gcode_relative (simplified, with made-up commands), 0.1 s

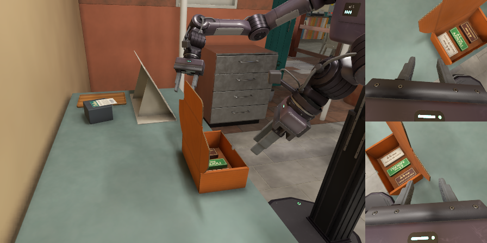R 656 -160 1009, 30 53 -79, 87 -49 0, 53. L 565 252 1013, 45 -29 -85, -56 -83 -1, 45. Base. Camera 859 697 1314, -20 -87 -45, -98 21 4

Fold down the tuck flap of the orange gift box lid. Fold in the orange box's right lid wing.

T1 G91 G1 X0.4 Y0.2 Z-0.2
T2 G91 G1 X4.5 Y-3.8 Z7.9 A-0.2 B-1.9 C-3.2 S45.4
